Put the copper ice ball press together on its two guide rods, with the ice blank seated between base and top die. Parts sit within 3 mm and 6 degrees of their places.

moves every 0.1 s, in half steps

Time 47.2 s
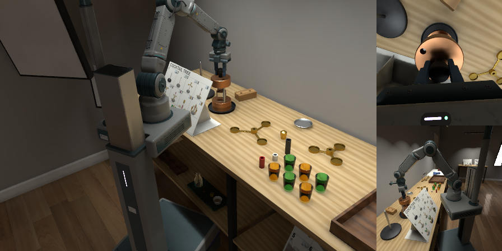C530 R529683691500600499586500449035e471571649

R500542500
R499534498
R499526498
R500516500
R499512498
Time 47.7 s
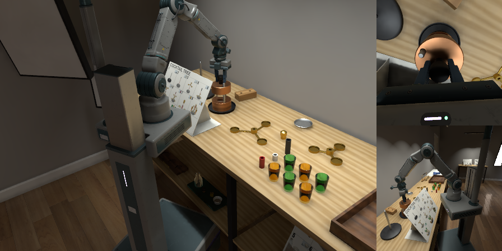C530 R529693691500600499586500448035e474576653

hold
R499498498
hold
hold
R499504498500500500512
hold
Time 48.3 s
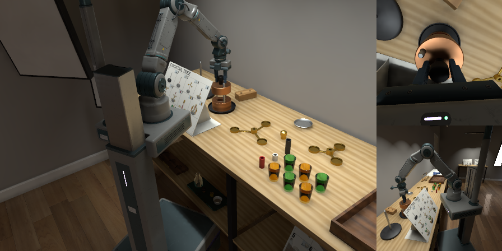C530 R529693691500600500586500449047e475576654

hold
hold
R500490500
R500470500
R500446500
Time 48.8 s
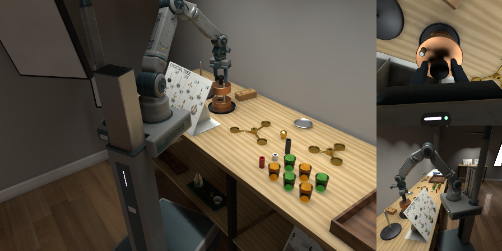C530 R529689691500600500586500448047e474575653

R499428498
R490422485
R479426463
R470438445500500500533
R468456439
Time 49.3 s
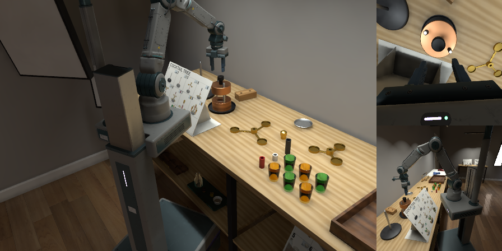C530 R524671683500600500586500448068e467565641

R470474445
R474486457
R482492471
R492496486
hold
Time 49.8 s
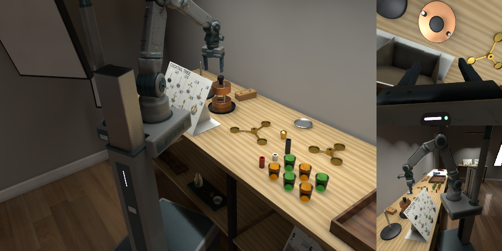C530 R519668675500600500586500448080e462559631

hold
hold
hold
R503500500
hold
hold
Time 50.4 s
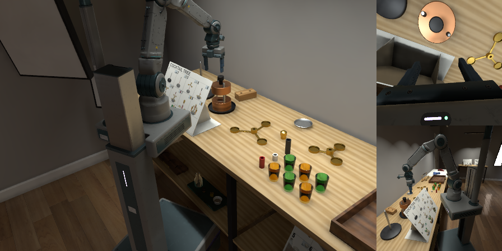C530 R520669675500600500586500448080e462560631

hold
hold
hold
hold
hold
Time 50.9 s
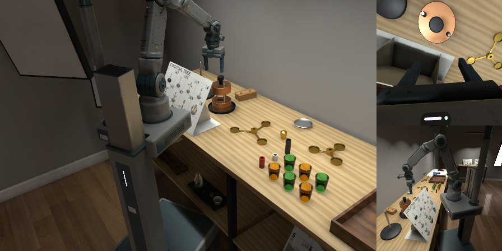C530 R520669675500600500586500448080e462560631

hold
